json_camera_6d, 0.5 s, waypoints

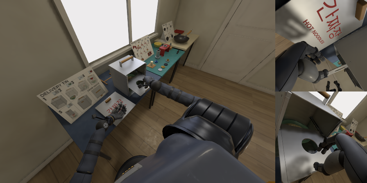R 64 -57 791, -14 38 92, -13 -92 36, 30, tips 15 24 125, 24 69 126, 6 70 125, -10 40 66, -21 40 59. L -129 106 727, 44 -78 43, -9 -52 -85, 22, tips 15 -28 124, 21 -66 125, 4 -65 125, -13 -65 121, -27 -67 109. Base. Head -39 48. Camera 733, 0 -66 -75
{"right": {"position": [0.064, -0.057, 0.791], "rotation": [-0.980, 0.071, -0.183, -0.134, -0.924, 0.358], "gripper": 0.030, "thumb": [0.015, 0.024, 0.125], "index": [0.024, 0.069, 0.126], "middle": [0.006, 0.070, 0.125], "ring": [-0.010, 0.040, 0.066], "little": [-0.021, 0.040, 0.059]}, "left": {"position": [-0.129, 0.106, 0.727], "rotation": [-0.891, -0.339, 0.302, -0.089, -0.521, -0.849], "gripper": 0.022, "thumb": [0.015, -0.028, 0.124], "index": [0.021, -0.066, 0.125], "middle": [0.004, -0.065, 0.125], "ring": [-0.013, -0.065, 0.121], "little": [-0.027, -0.067, 0.109]}, "base": [0.000, 0.000, 0.000], "head": [-0.679, 0.843]}

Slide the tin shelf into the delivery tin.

{"right": {"position": [0.101, -0.057, 0.793], "rotation": [-0.740, 0.486, -0.465, -0.576, -0.815, 0.064], "gripper": 0.030, "thumb": [0.015, 0.024, 0.125], "index": [0.024, 0.070, 0.125], "middle": [0.006, 0.070, 0.125], "ring": [-0.010, 0.040, 0.067], "little": [-0.021, 0.040, 0.059]}, "left": {"position": [-0.129, 0.106, 0.727], "rotation": [-0.892, -0.338, 0.301, -0.089, -0.521, -0.849], "gripper": 0.023, "thumb": [0.015, -0.028, 0.125], "index": [0.021, -0.066, 0.125], "middle": [0.004, -0.065, 0.125], "ring": [-0.013, -0.065, 0.121], "little": [-0.027, -0.067, 0.109]}, "base": [0.000, 0.000, -0.001], "head": [-0.678, 0.843]}
